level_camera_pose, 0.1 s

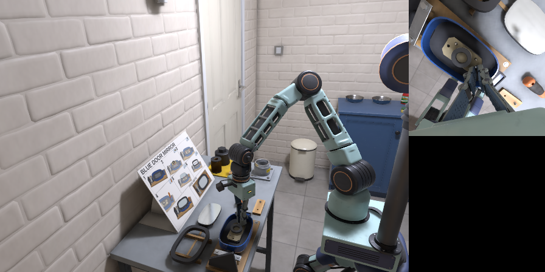R 101 731 862, 0 100 -1, -50 1 86, 8. Base. Camera 1601, -2 40 92, 100 6 0
R525683465500600499450501586008 B500500500

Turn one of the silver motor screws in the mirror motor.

R525683464500600500492500600005
